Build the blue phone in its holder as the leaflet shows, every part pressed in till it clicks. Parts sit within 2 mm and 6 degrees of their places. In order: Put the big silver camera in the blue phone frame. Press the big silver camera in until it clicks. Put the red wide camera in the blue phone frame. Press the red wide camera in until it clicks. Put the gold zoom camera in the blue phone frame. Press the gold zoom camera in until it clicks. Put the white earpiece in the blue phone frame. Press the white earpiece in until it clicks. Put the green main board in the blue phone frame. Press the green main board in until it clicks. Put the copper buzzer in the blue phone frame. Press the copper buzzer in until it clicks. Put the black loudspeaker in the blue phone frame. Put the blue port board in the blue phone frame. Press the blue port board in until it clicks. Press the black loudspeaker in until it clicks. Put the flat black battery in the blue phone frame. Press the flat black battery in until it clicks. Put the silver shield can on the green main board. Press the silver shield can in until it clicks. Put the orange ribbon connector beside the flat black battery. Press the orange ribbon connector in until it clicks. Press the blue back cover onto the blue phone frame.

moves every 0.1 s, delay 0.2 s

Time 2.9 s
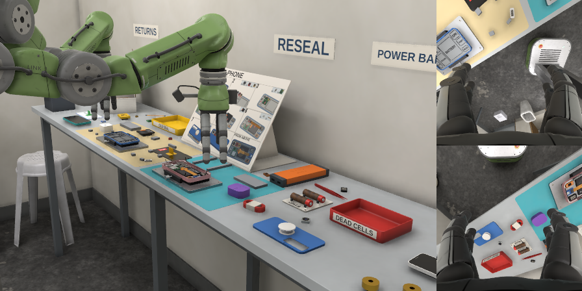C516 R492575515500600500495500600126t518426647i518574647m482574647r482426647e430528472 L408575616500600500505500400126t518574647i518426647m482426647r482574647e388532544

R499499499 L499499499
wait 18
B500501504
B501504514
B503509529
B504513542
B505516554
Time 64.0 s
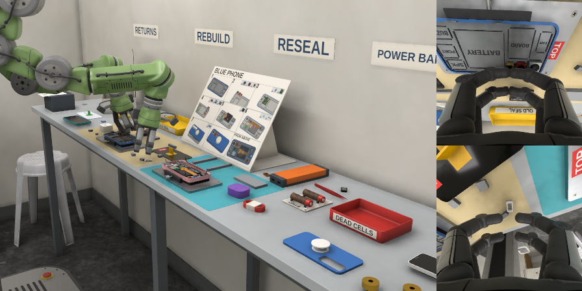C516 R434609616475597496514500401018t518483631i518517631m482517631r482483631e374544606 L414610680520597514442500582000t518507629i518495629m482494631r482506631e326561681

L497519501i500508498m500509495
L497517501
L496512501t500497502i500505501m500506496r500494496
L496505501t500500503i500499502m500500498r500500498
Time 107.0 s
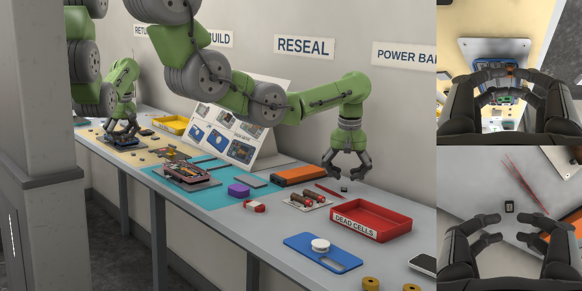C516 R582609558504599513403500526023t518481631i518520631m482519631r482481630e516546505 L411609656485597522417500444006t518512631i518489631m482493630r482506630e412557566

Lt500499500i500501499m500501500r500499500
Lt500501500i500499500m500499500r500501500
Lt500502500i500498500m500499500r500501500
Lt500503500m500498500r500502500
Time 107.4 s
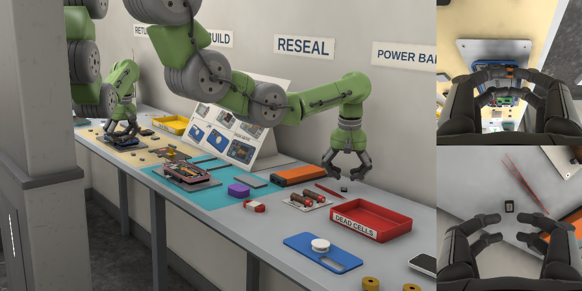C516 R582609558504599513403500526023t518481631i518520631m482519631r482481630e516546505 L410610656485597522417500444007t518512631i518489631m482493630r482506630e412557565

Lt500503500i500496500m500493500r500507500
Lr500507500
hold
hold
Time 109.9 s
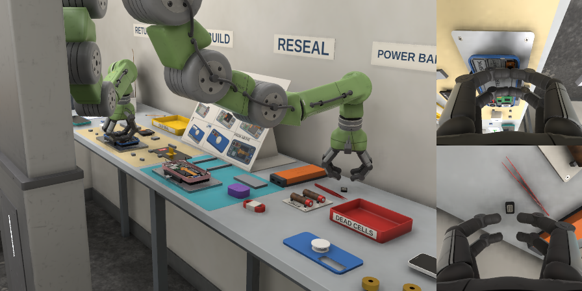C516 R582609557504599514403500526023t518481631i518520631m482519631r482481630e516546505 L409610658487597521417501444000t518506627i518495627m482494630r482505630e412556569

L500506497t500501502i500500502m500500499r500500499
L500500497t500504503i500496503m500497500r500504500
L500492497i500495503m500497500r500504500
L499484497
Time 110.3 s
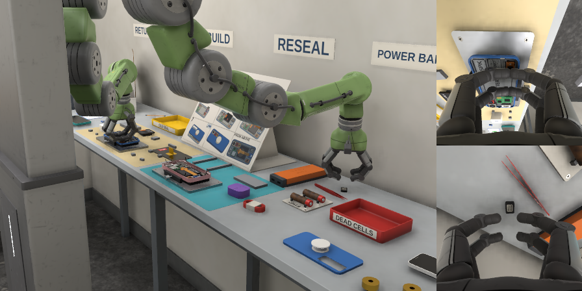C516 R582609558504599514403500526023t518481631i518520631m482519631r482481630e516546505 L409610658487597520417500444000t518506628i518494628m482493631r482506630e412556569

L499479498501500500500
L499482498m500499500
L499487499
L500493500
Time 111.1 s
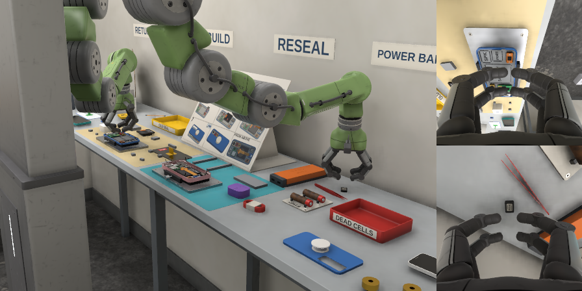C516 R582609558504599513403500526023t518481631i518520631m482519631r482481630e516546505 L409602657486597520417500444004t518510630i518490631m482490631r482510631e412554569

R499516500
R499517501
R499512500
R499506499
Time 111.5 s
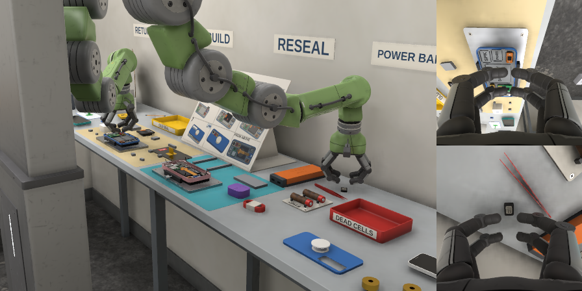C516 R582614558504599513403500526023t518481631i518520631m482519631r482481630e516547506 L409602657486597520417500444004t518510630i518490631m482490631r482510631e412554569

hold
hold
Rt500504500i500497500m500497500r500502500
Rt500507500i500495500m500495500r500505500
Ri500495500m500495500
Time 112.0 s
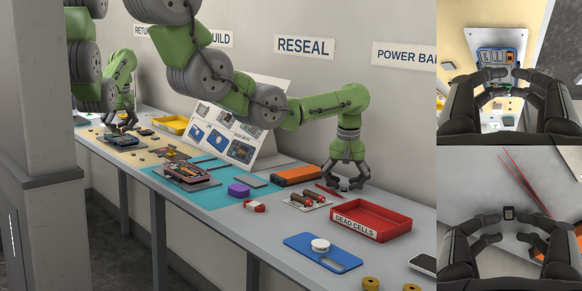C516 R581616558504599513403500526022t518482631i518519631m482519631r482481630e516548505 L409602657486597520417500444004t518510630i518490631m482490631r482510631e412554569

Ri500495500m500495500r500505500
Rt500502500i500495500m500495500r500505500
Rt500499499i500498499m500499499r500501499
Rt500501498i500495497m500497498r500503498
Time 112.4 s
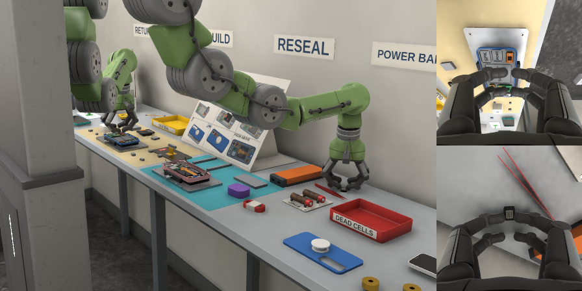C516 R582616558504599513403500526012t518487631i518515631m482513631r482486630e516547505 L409602657486597520417500444004t518510630i518490631m482490631r482510631e412554569

Rm500497498
Rt500505498i500494497m500495498r500505498
R499494499t500506497i500493497m500495498r500505498
R499488499i500491496m500495498r500505498
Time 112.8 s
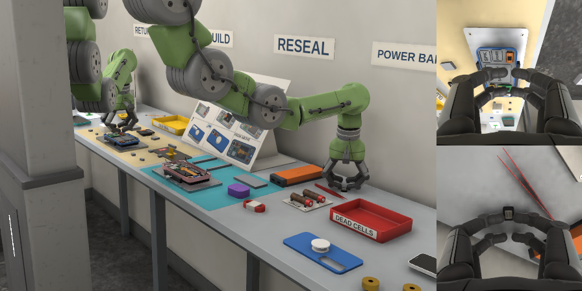C516 R582616558504599513403500526011t518486630i518513630m482510629r482490629e516547505 L409602657486597520417500444004t518510630i518490631m482490631r482510631e412554569

R500479499t500507496i500490495m500496498
R499472499t500507497r500503499
R500470499
R500474499
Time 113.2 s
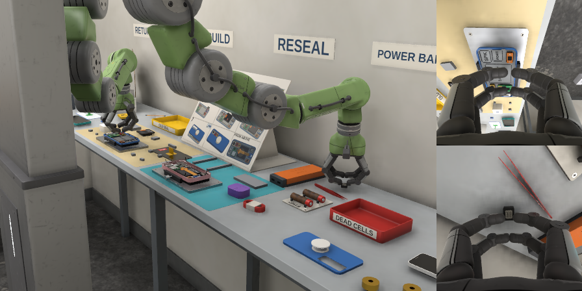C516 R582609558504599514403500526011t518487631i518514631m482506628r482493627e516546505 L409602657486597520417500444004t518510630i518490631m482490631r482510631e412554569

R499485499
Rt500506497i500491496m500499500r500501500
Rt500505497i500492497
Ri500493497m500500501r500500501
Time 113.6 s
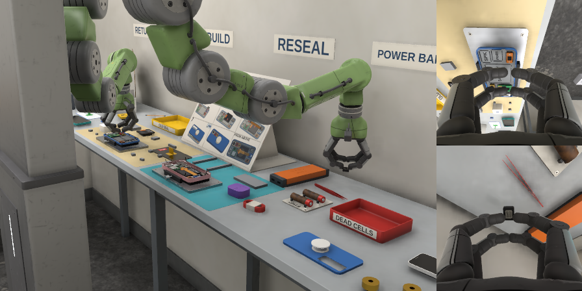C516 R581601558504599514403500526011t518487631i518514631m482506628r482493628e516545505 L409602657486597520417500444004t518510630i518490631m482490631r482510631e412554569

R500499499t500504497i500494497m500501500r500499500
Rt500503498m500501501r500498501
R495497496i500496498m500502501r500498501
R487493490i500495497
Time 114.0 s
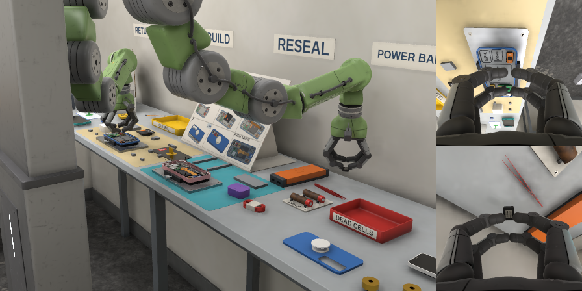C516 R582601558504599514403500526011t518487631i518514632m482507629r482492629e516544506 L409602657486597520417500444004t518510630i518490631m482490631r482510631e412554569

R479489484m500500499
R472488479t500504497i500494497r500501499
R467491475t500505497i500493497m500498499r500502499
R463495472i500492496m500498499r500503498
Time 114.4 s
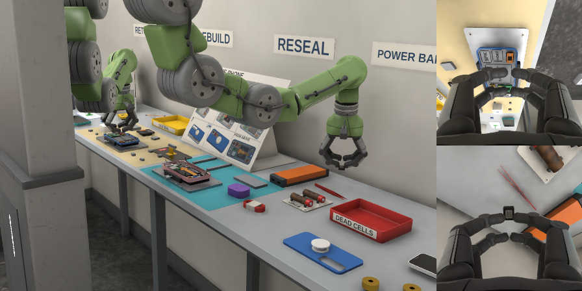C516 R575597554504599514403501526011t518487631i518514631m482508629r482491629e509549500 L409602657486597520417500444004t518510630i518490631m482490631r482510631e412554569

R462498471t500506496i500491495m500497498r500503498
R464499472t500506497m500498499
R470500476t500505497
R477501483r500501500
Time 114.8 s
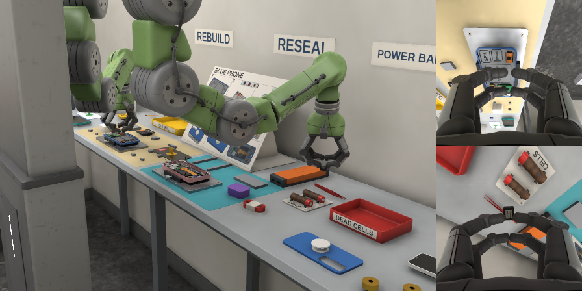C516 R560595543505599514403501526011t518487631i518514632m482507628r482493628e494555490 L409602657486597520417500444004t518510630i518490631m482490631r482510631e412554569

R486501489
R494500495i500492496m500499500
Rr500501500
hold
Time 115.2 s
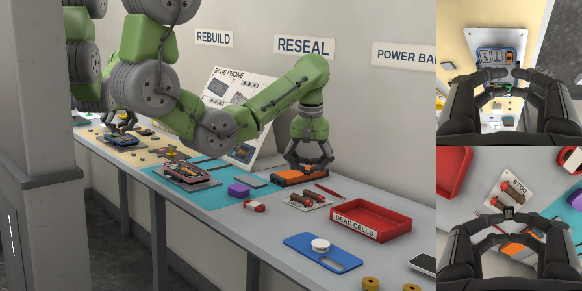C516 R551596536504599514403501526011t518487631i518514631m482506628r482493628e488557486 L409602657486597520417500444004t518510630i518490631m482490631r482510631e412554569

Rt500504498i500493496m500500501r500500499
Rr500500499
Rr500499500
R500500498i500494497
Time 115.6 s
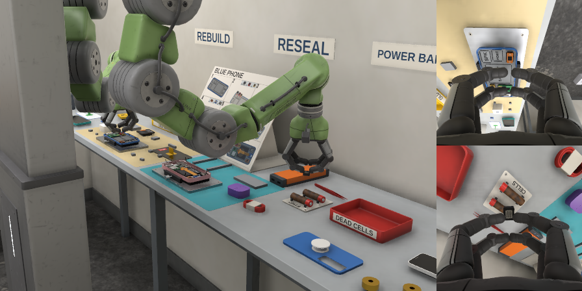C516 R551596537504599514403500526011t518487631i518514631m482507629r482492628e488557486 L409602657486597520417500444004t518510630i518490631m482490631r482510631e412554569

Rm500500499
hold
hold
Ri500493497r500501500 B500502500
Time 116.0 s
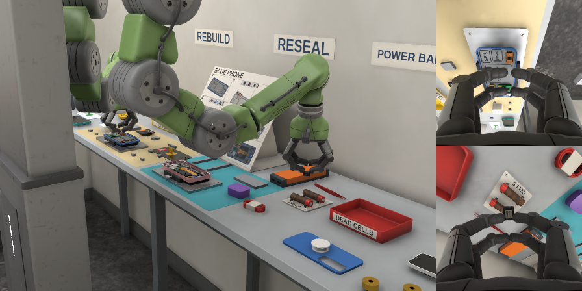C516 R551596536504599513403500526011t518487631i518514631m482507628r482492628e488557486 L409602657486597520417500444004t518510630i518490631m482490631r482510631e412554569

Rt500505497i500492496m500499499 B499507500
Rr500502499 B497514500
B495523500
Rm500499500 B494530499
B493537499
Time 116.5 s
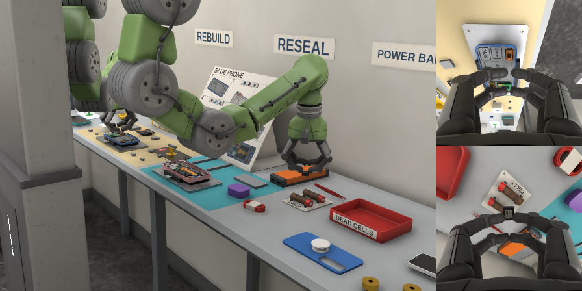C516 R548596539503599514403500526011t518487631i518513631m482507628r482493628e484557490 L406601661486597520417500444004t518510630i518490631m482490631r482510631e408554573

B491543500
B490549500
Rt500504497i500493496r500500501 B489553499
B489557499
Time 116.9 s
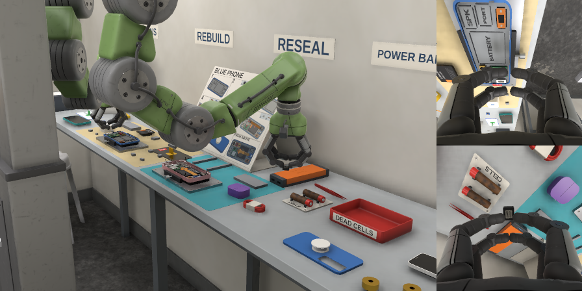C516 R536596550504599514403500526011t518487631i518513631m482507628r482493628e471557502 L394602672486597520417500444004t518510630i518490631m482490631r482510631e395554585

Ri500493497m500501500 B488560500
B487563500
Rm500499500r500501499 B487564499
B487564499
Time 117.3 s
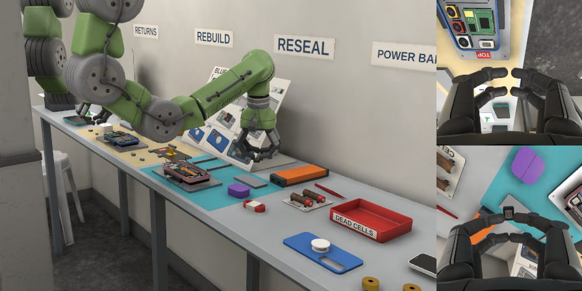C516 R517596568504599514403500526011t518486631i518513631m482507628r482492629e452557520 L376602689486597520417500444004t518510630i518490631m482490631r482510631e376554603

B487562499
B488561499
B489558499
B489555500
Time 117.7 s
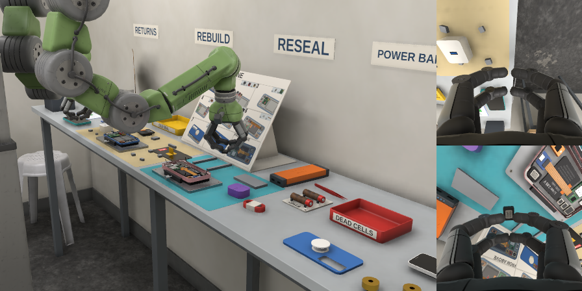C516 R494596589504599513404500526011t518487631i518513632m482507629r482492629e431557539 L353602711487597520417500444004t518510630i518490631m482490631r482510631e356554622

Rt500504498m500501500 B490550500
Ri500494496r500499500 B491545500
B492539499
Rr500500499 B493533499
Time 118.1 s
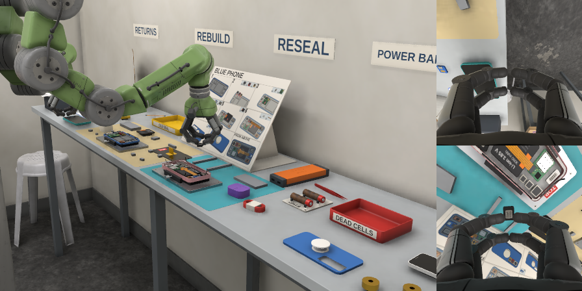C516 R480596603504599513404500526011t518487631i518513632m482507629r482492629e415557554 L338602725487597520417500444004t518510630i518490631m482490631r482510631e340554638

Rt500505497i500492496m500498499r500502499 B495526500
Rt500506497i500491496m500497499r500503499 B496518500
Ri500490495m500497498r500503499 B498510500
Ri500491495
